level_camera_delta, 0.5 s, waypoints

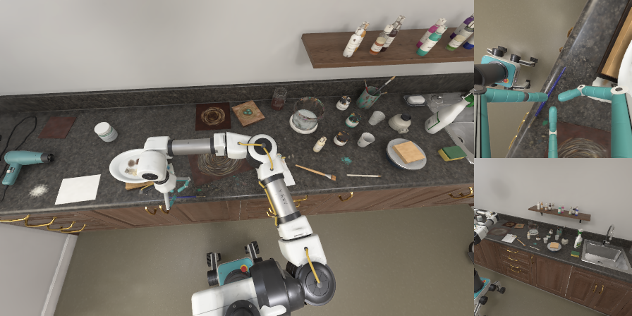R -272 836 270, 0 100 0, -3 0 100, 22, tips 0 -17 168, 15 9 168, -15 8 168. Base. Camera 1777, 0 88 48, 100 0 0

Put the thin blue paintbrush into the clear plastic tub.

R501533502500500500501t500501500i500500500m500500500 B500500500
